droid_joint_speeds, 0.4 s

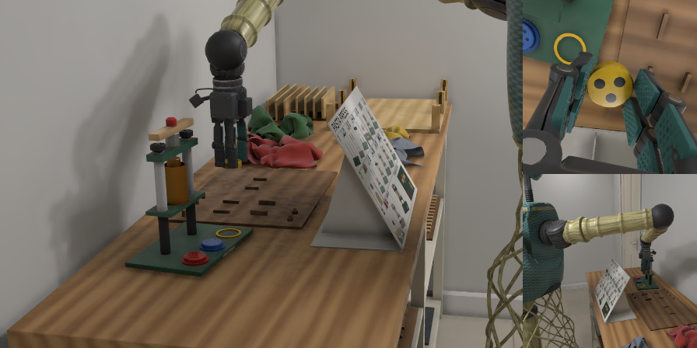R joints 117 66 44 112 -88 -67 89, 643 -423 169, -1 -1 -100, -74 -67 1, 41. Torso joints 818. Base. Camera 1359 1244 643, -41 -87 -27, -90 44 -4

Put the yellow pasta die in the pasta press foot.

[-0.16, -0.33, 0.07, -0.12, 0.08, 0.13, 0.17, 0.72, -0.003, 0.000, 0.000, -0.002]
